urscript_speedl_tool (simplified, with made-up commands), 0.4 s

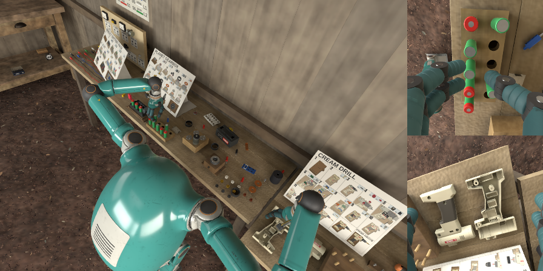R 399 852 338, 0 100 0, -52 0 86, 126, tips 0 -75 146, 12 74 147, -12 74 147. L -169 959 1019, 0 100 0, 69 0 72, 21, tips 0 19 146, 12 -18 147, -12 -19 147. Base. Camera 1075, 8 73 68, 99 -11 0

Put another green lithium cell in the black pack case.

right: speedl(in_tool([0.000, 0.000, 0.000, 0.00, 0.00, 0.00]), a=5)
right: rq_move(0)
right: set_thumb([0.000, 0.000, 0.000])
right: set_index([0.000, 0.000, 0.000])
right: set_middle([0.000, 0.000, 0.000])
left: speedl(in_tool([-0.179, -0.007, 0.029, 0.00, 0.00, 0.00]), a=5)
left: rq_move(212)
left: set_thumb([0.000, 0.000, 0.000])
left: set_index([0.000, 0.000, 0.000])
left: set_middle([0.000, 0.000, 0.000])
set_base([0.000, 0.000, 0.000])
